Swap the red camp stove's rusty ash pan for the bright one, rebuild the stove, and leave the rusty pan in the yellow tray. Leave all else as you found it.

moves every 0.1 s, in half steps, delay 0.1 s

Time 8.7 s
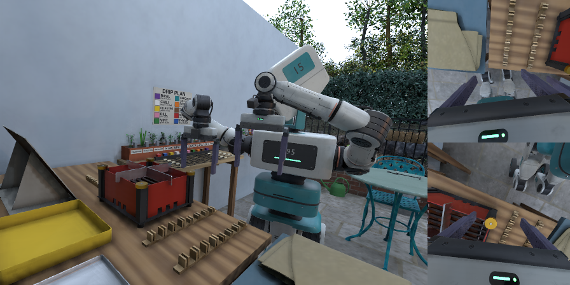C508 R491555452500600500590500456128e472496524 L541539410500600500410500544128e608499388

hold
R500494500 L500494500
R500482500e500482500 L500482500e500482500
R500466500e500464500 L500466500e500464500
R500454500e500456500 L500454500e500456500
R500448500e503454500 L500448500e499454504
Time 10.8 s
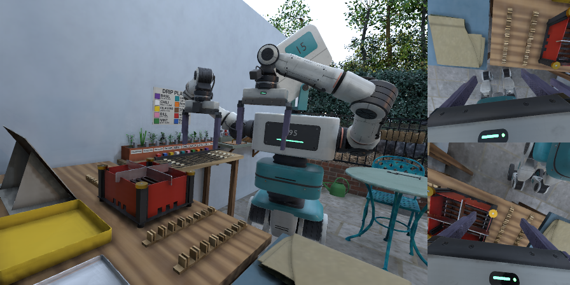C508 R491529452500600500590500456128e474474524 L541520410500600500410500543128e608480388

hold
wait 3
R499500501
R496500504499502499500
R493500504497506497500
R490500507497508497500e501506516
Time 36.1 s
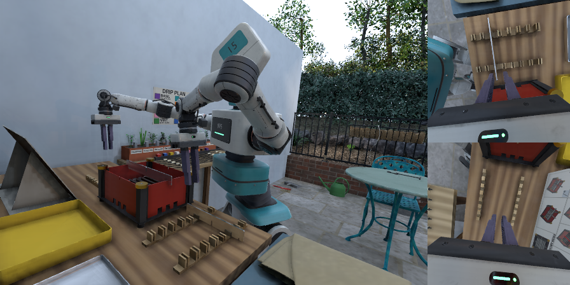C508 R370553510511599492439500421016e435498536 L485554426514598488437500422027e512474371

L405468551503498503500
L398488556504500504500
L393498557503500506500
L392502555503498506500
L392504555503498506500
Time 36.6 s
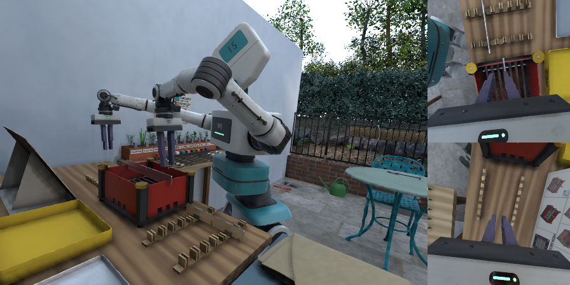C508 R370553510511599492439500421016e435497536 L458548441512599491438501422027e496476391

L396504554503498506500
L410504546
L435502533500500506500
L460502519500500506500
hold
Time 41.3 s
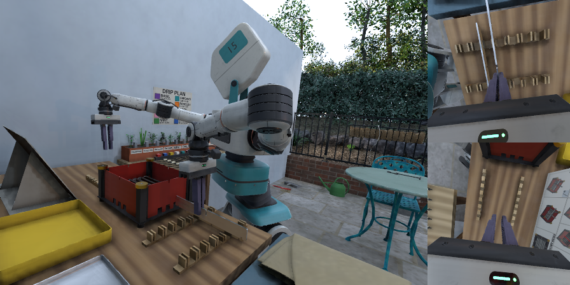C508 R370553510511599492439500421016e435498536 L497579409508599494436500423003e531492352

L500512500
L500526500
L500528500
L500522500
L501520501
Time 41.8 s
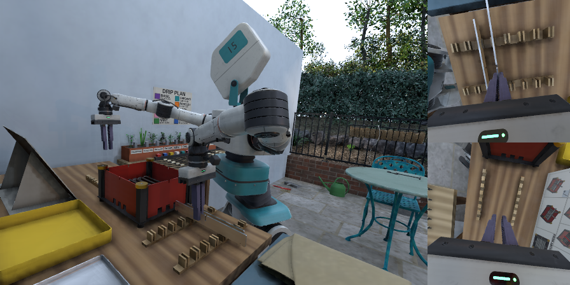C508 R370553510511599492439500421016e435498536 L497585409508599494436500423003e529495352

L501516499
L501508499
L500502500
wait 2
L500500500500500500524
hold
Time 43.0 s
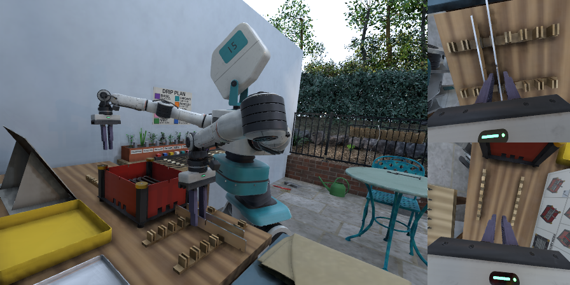C508 R370553510511599492439500421016e435498536 L497587409508599494436500423027e529496352

R513476493 L500470500
R526472486 L500452500
R543484475 L500442500
R557494467e513480562 L500438500e516468504
R575500457 L500444500e514470506
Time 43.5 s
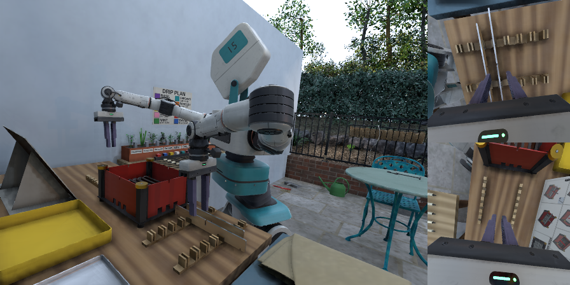C508 R379548505510599492439500421016e437493547 L497574409507600494436500423044e533491352

R597504447 L500456500
R605504442 L503474500
R605504439
R607506437 L500500500
R607504437e506486503
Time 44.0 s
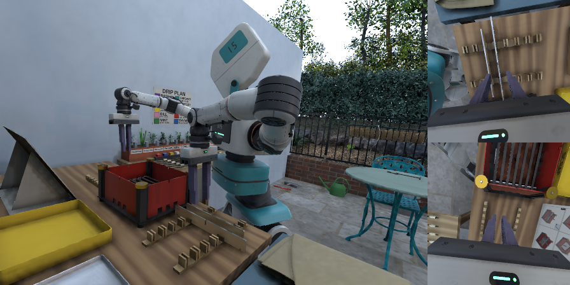C508 R407550489510599492439500421016e440490558 L497568409508600494436500423044e535488353

R605504439e504482493
R605506439e500484483
R607506437e497486475
R607508437497500497500e496486465
R602510439e496484459
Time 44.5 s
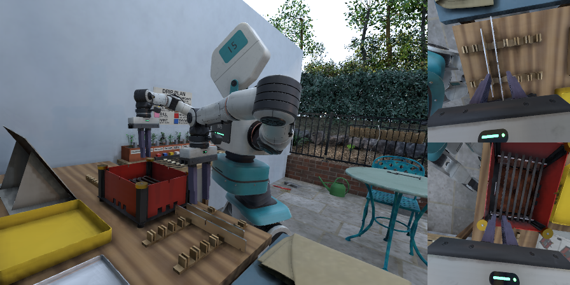C508 R436552473510599492439500421016e441486553 L497568409508599494436500423044e535488353

R598510443
R580508453
R557506467
R530504482
R510500493
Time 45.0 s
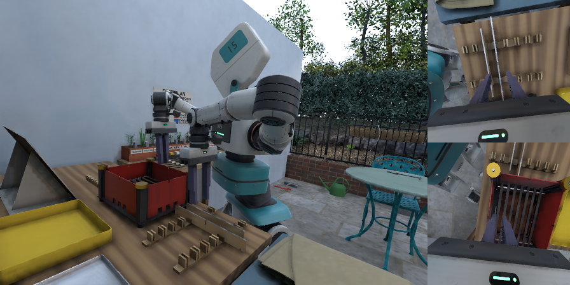C508 R455554462510599492439500421016e440482542 L497568409508599494436500423044e534488353

hold
R500500500
hold
hold
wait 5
R501518499
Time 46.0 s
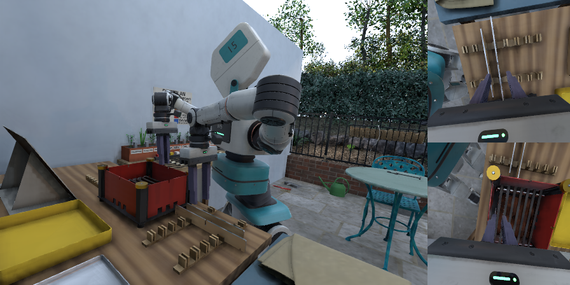C508 R455553462511599491439500421016e440483543 L497568409508599494436500423044e534488353

R506540497
R504562499
R501576499e490526490
R500574500
R500564500500500500500
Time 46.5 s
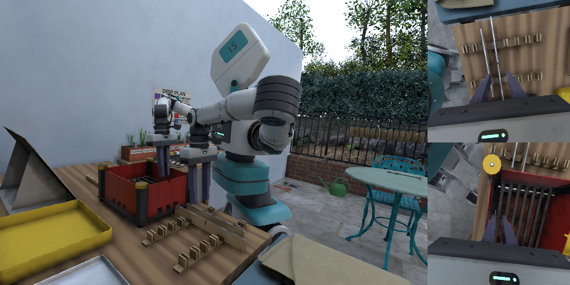C508 R456568461511599492439500421016e438487541 L497568409508599494436500423044e535488353

R500548500
R500534500500500500484
R500516500
hold
hold
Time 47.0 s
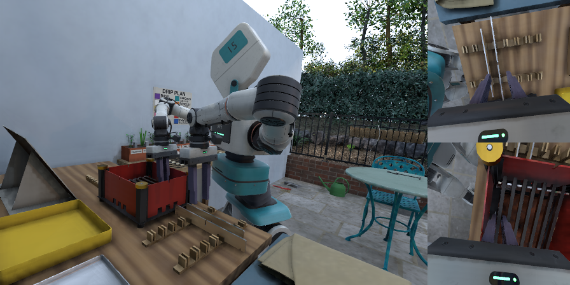C508 R456578461511599492439500421009e436493539 L497568409508599494436500423044e535488353

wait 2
R500496500
R500480500
R500458500
R500430500
R499406499e515456513
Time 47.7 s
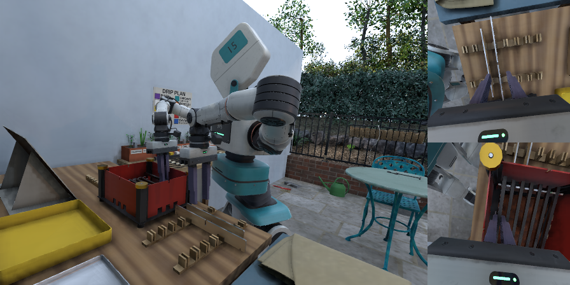C508 R456569462511599491439500421009e437489541 L497568409508599494436500423044e535488353

R497394500e520450509
R497398503500502500500e520456509
R483424511500510500500
R462452521500518500500
R435476536500532500500
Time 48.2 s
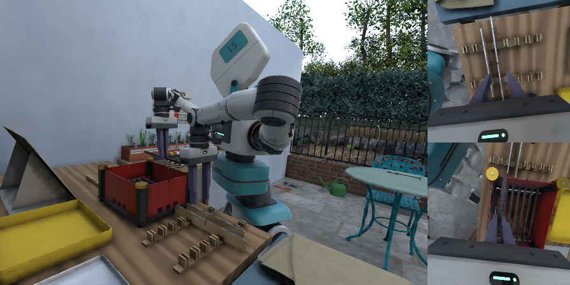C508 R451546464511599490433500426009e442480546 L497568409508599494436500423044e535488353

R412490550500544500500
R398496558500552500500
R392498561501554501500e511508548
R392498561501554501500e511506540
R392500561501554501500e508508531
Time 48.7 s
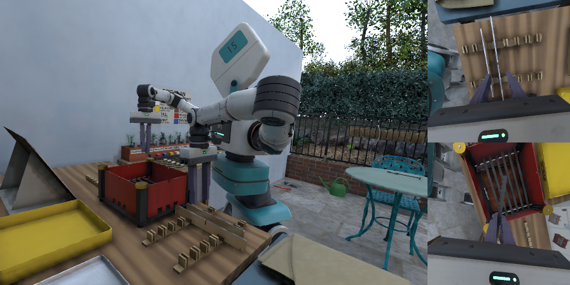C508 R424545479506599486406500465009e444483560 L497568409508599494436500423044e535488353

R392510561501552501500e504512524
R393522560501552501500e500516517
R398538558501550501500e494520508
R402552557501548501500
R406562553500546503500
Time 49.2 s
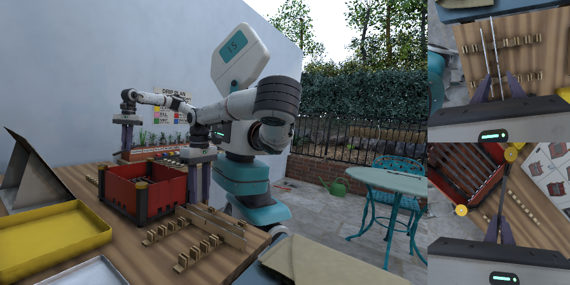C508 R396553496499599486401501513009e443488564 L497568409508600494436500423044e535488353

R410568551500546503500
R410570551501544501500
R410570549501544501500
R413570546501542501500
R422568543500538503500
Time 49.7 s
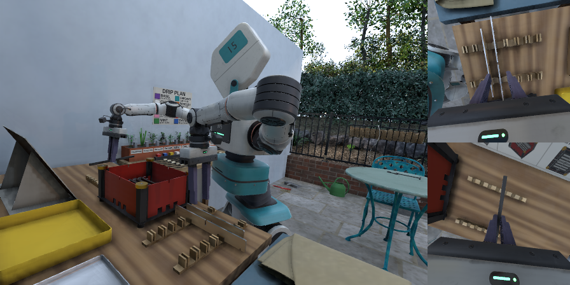C508 R371572511494599488415501553009e438499559 L497568409508599494436500423044e535488353

R446560531500528503500
R469546517500516503500
R486526503
R496508499501500501500
hold
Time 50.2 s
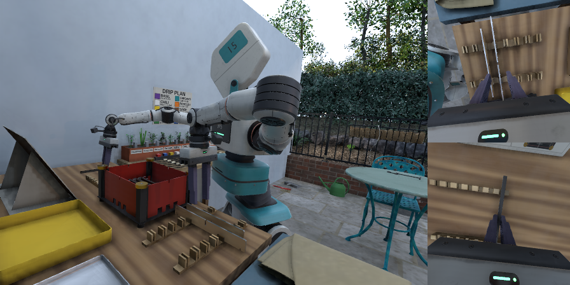C508 R363582516491599489424500564009e436505555 L497568409508599494436500423044e535488353

hold
hold
R501498499
hold
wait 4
R499510493
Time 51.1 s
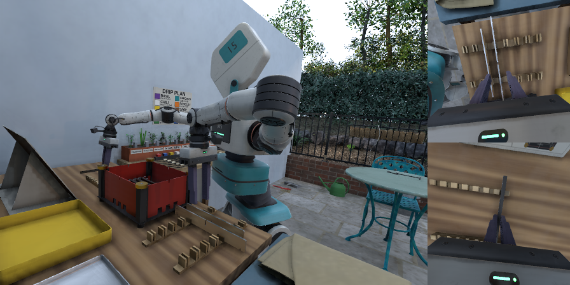C508 R363582515491599489423500564009e436505555 L497568409508599494436500423044e535488353

R497522489
R497528491
R499528499
R500516500
hold
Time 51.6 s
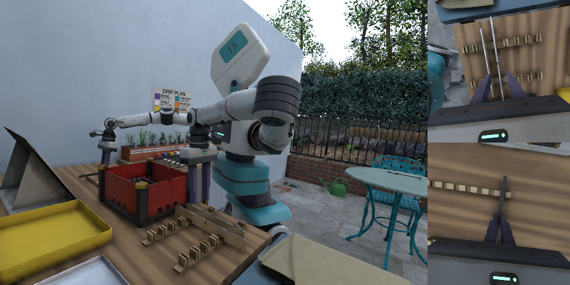C508 R362588514491599490423500564010e435508553 L497568409508599494436500423044e535488353

hold
R501502499500500500515
R501502499501500499506
hold
hold
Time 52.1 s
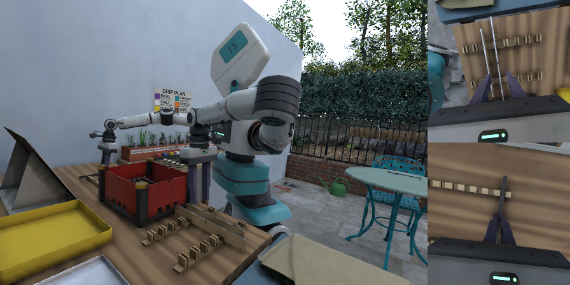C508 R362589514491599490423500564015e435508552 L497568409508599494436500423044e535488353

R501500501
hold
R500494500
R500474500
R501450499
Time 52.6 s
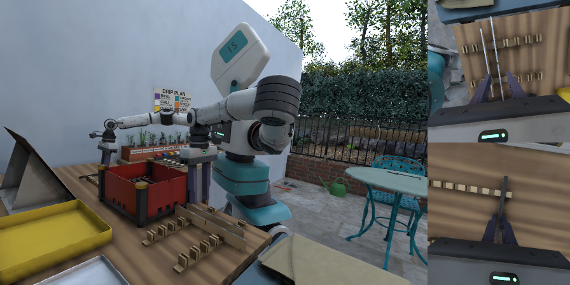C508 R363586514491599490423500564015e435507553 L497568409508599494436500423044e535488353

R514436492500494500500e508460511
R531434481500484500500
R557438464499470499500
R577442450499460499500
R588444442500454500500
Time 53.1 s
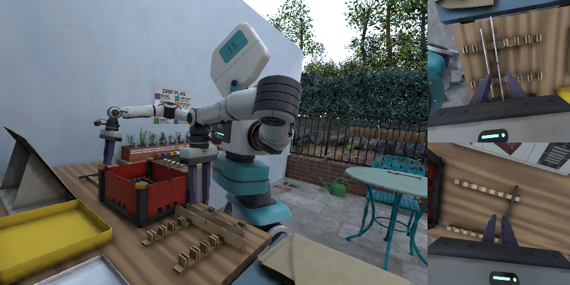C508 R374569506493599488412500547015e439496559 L497568409508599494436500423044e534488353

R591444439500452500500
R594444439500452497500
R595442440500452497500e510468499
R594442439500450497500e509468492
R594444439500450497500e506470483
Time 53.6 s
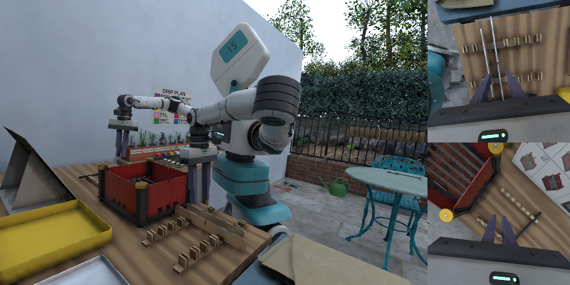C508 R399553489499599486400499503015e442488561 L497568409508599494436500423044e534488353

R597452439500450497500
R600462436500450497500
R603478433500448497500
R604494432499446499500
R604506435499446499500e493488453
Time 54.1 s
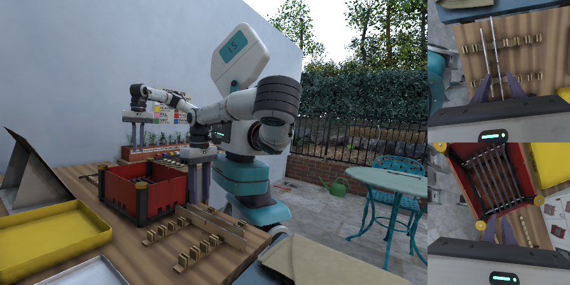C508 R427545472506599488411500455015e442483553 L497568409508599494436500423044e535488353

R602512436499446499500e493488445
R595516440499450499500
R583524447500458497500
R556530465500472497500
R528534483499484499500
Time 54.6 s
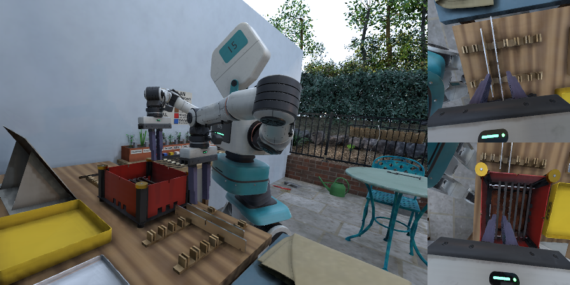C508 R450551457511599492437501423015e440482538 L497568409508599494436500423044e534488353

R510522493
hold
hold
R500500500
R500504500
R501520501
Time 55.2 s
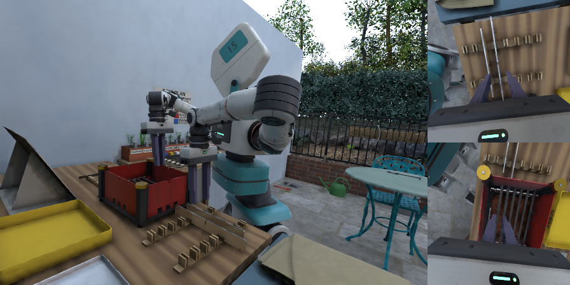C508 R451554456511599491439500421015e439483537 L497568409508599494436500423044e534488353

R500538503
R499562501
R500578500e490526493
R500574500
R500560500
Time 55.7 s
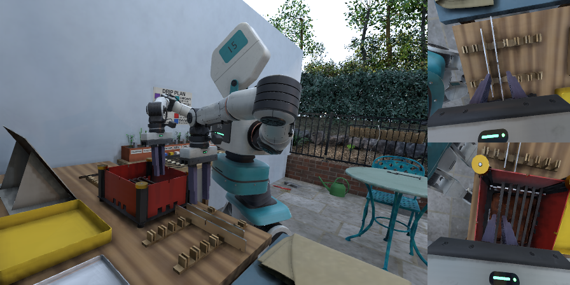C508 R451569456512599492439500421015e437490536 L497568409508599494436500423044e534488353

R500546500
R500534500501500501484
R500516500
R500504500499500501500
hold
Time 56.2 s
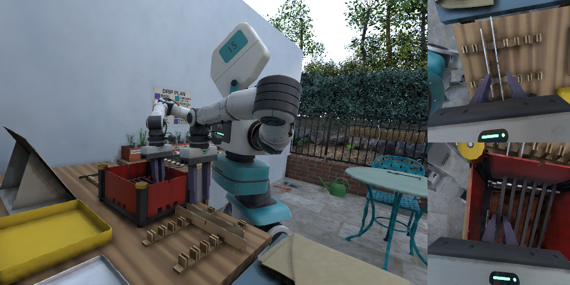C508 R452578456511599492439500421015e436493535 L497568409508599494436500423044e534488353

hold
hold
R497496500
R497482500
R500460500
R501434499
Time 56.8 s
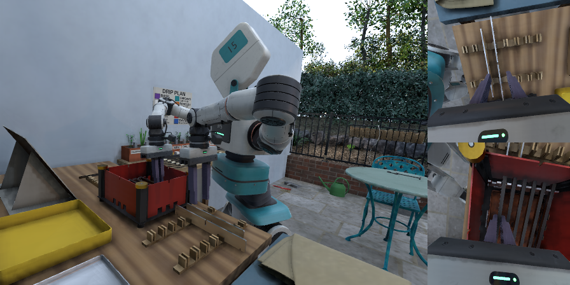C508 R451575456511599491439500421009e436491536 L497568409508599494436500423044e534488353

R500412500
R499402501e517456509
R497406503501502499500e518456507
R487430507501508499500
R473458515500516500500
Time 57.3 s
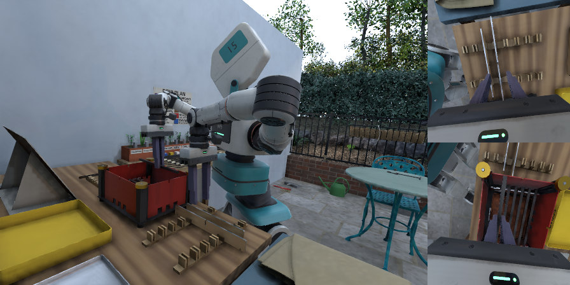C508 R451552457511599491437500422009e440482538 L497568409508599494436500423044e535488353

R447480532500530500500
R423490547500542500500
R407496557500550500500
R403500561501554501500
R400500561501554501500e509504547
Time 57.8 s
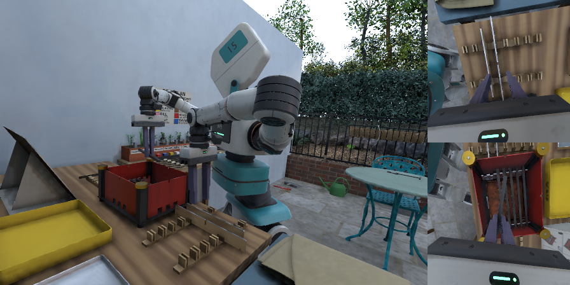C508 R432548468508599488414500449009e441483552 L497568409508599494436500423044e535488353

R400500561501554501500e510502538
R400500561501556501500e508504531
R400502561501556501500
R403514561501554501500
R406534561501552501500
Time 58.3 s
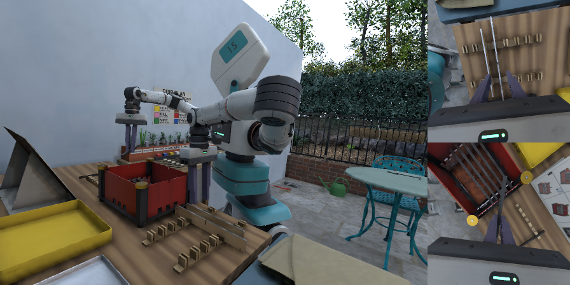C508 R405549485501599486400501500009e443486560 L497568409508599494436500423044e535488353

R412554556500548503500
R417570550500544503500
R422576549501542501500
R423576547501542501500
R427574546501540501500e486532483
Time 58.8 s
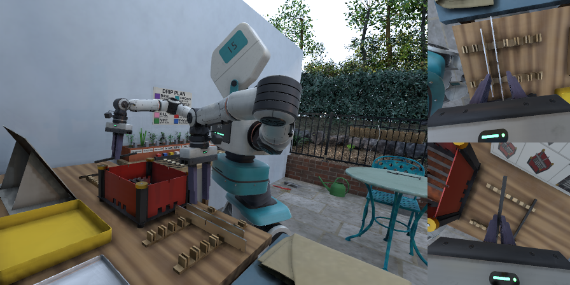C508 R384564499495599487408501539009e440493561 L497568409508599494436500423044e535488353

R433572543500538503500e483534480
R452560528500526503500e489528483
R474546514501514501500
R491524503
hold
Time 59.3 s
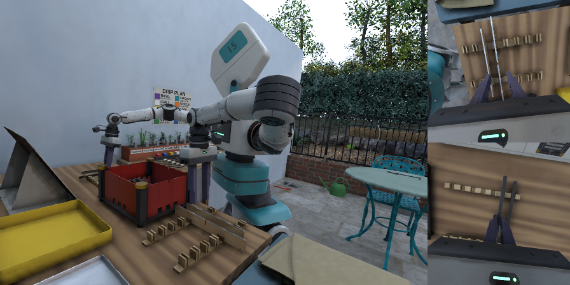C508 R369582509491599490424500564009e437502556 L497568409508599494436500423044e535488353

hold
R500498500
R499500499
R500514497499500499500
R500526497
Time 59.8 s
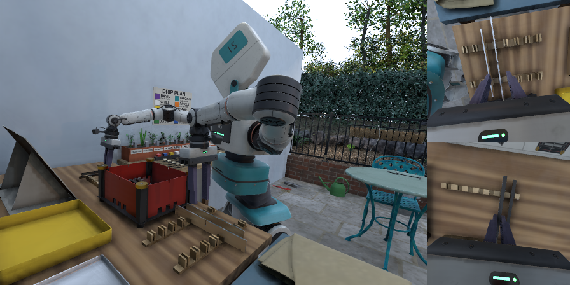C508 R368583509491599490423500564009e437502555 L497568409508599494436500423044e535488353

R500528500499500501500
R500522500
R500512500
hold
hold
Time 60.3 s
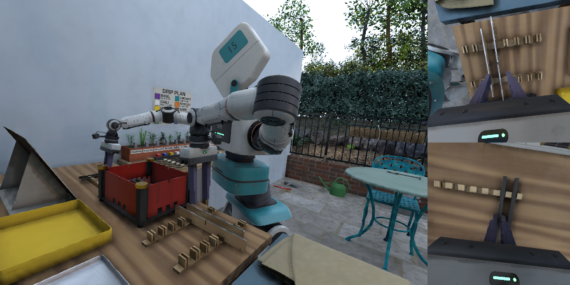C508 R368588509491599489423500564010e436505556 L497568409508599494436500423044e535488353

hold
R501502499501500499514
R501502499501500499506
hold
hold
R501500501
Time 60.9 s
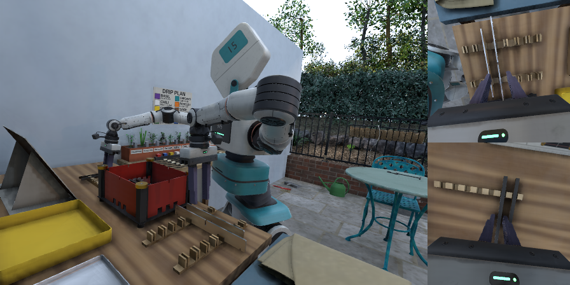C508 R368589509491599489423500564023e436505555 L497568409508599494436500423044e535488353

hold
hold
hold
R500486500
R501460499
R513440490500492500500
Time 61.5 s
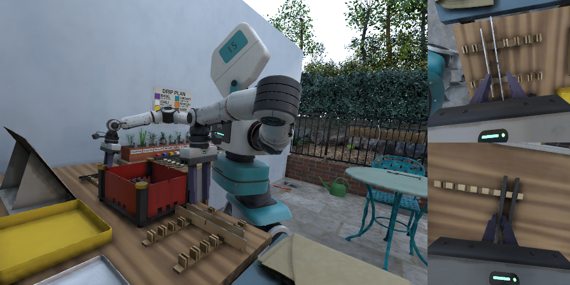C508 R369588509491599489423500564015e436504555 L497568409508599494436500423044e535488353

R533436476500480500500
R553436460500468500500
R574436444499458499500
R588438436500450497500e513462507
R593438434501446499500
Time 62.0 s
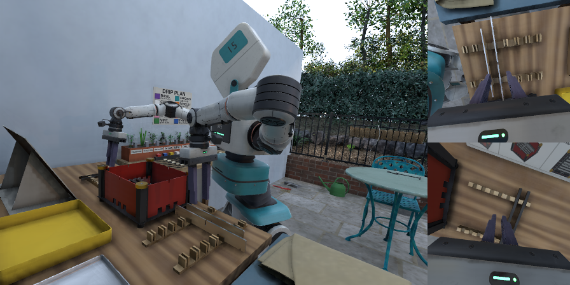C508 R382569499494599487409500541015e440493560 L497568409508599494436500423044e535488353

R591438433500446500500
R591438433499446499500
R587446437500450497500
R576458446500456497500
R574472447500458497500e500480472
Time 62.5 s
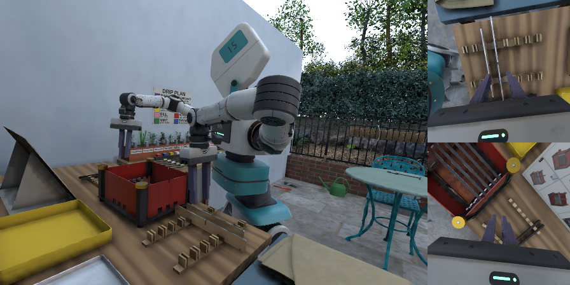C508 R406553481500599486400499493015e441486556 L497568409508599494436500423044e534488353

R581488443500454497500e498484466
R590498434499448499500e493490459
R597506430500444500500
R601510429500442500500
R598512429499442499500
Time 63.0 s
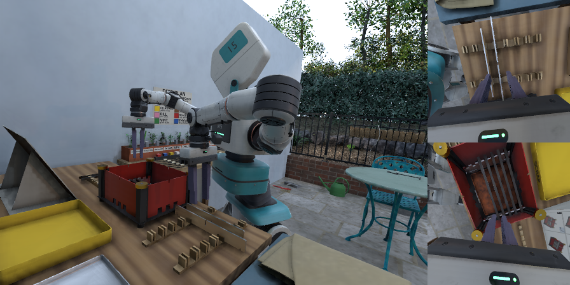C508 R430551464507599489415500447015e440483543 L497568409508599493436500423044e534488353

R584514440499450499500
R561510457499464499500
R537506475499480499500
R514502489499492499500
R503500497
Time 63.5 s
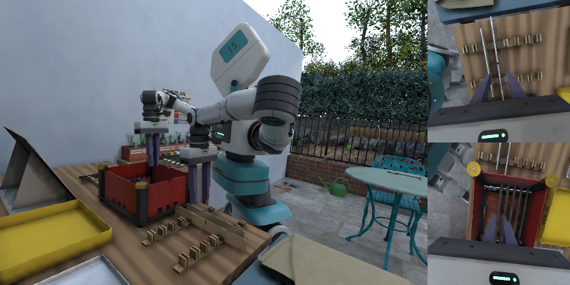C508 R447553451511599491439500421015e439484532 L497568409508599493436500423044e534488353

R500500500
hold
R500510500e501498499
R500528500
R500550500
